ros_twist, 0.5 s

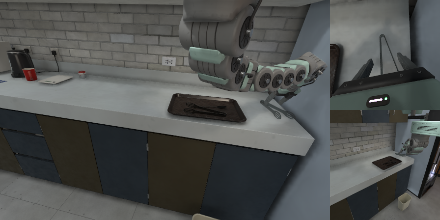R 705 -462 54, 50 13 -86, 25 -97 0, 84. Base. Camera -315 27 438, 87 17 -46, 21 -98 4

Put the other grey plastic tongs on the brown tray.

twist: {linear: {x: 0.033, y: -0.007, z: -0.028}, angular: {x: 0.00, y: -0.04, z: -0.05}}
gripper: {position: 0.087}
cmd_vel: {linear: {x: 0.000, y: 0.000}, angular: {z: 0.000}}
